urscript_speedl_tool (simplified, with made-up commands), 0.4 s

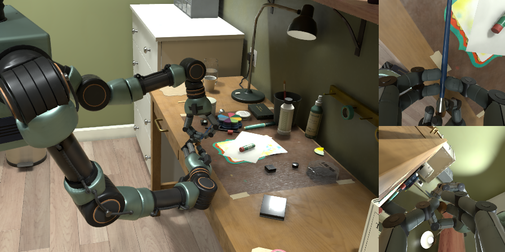R 46 674 1258, -6 -8 100, -77 -63 -9, 5, tips 0 -12 144, 12 7 144, -12 13 146. L 70 676 1318, 19 98 -9, 93 -21 -31, 3, tips 0 12 129, 12 -8 131, -12 -9 130. Camera 741, 2 43 90, 100 -4 0

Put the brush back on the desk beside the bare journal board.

right: speedl(in_tool([0.000, 0.000, 0.000, 0.00, 0.00, 0.00]), a=5)
right: rq_move(217)
right: set_thumb([0.000, -0.003, 0.002])
right: set_index([0.000, 0.012, 0.003])
right: set_middle([0.000, 0.000, 0.002])
left: speedl(in_tool([0.000, 0.000, 0.000, 0.00, 0.00, 0.00]), a=5)
left: rq_move(255)
left: set_thumb([0.000, 0.000, 0.000])
left: set_index([0.000, 0.000, 0.000])
left: set_middle([0.000, 0.000, 0.000])
